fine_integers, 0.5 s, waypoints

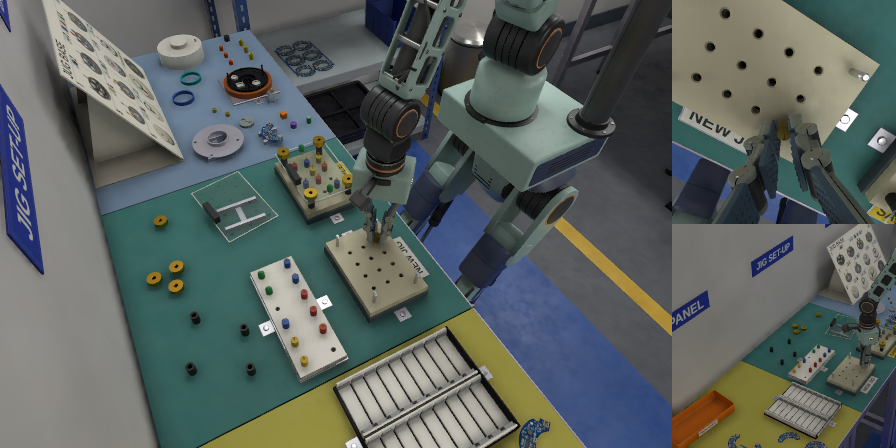R 376 81 61, -1 0 -100, 69 -73 0, 11. Base. Camera 724 527 756, -32 -56 -77, -87 49 0
37619,8109,6132,-29182,-11615,91,1143,0,0,0

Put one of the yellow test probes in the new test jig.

37621,8111,4556,-29179,-11606,55,0,-13,24,1
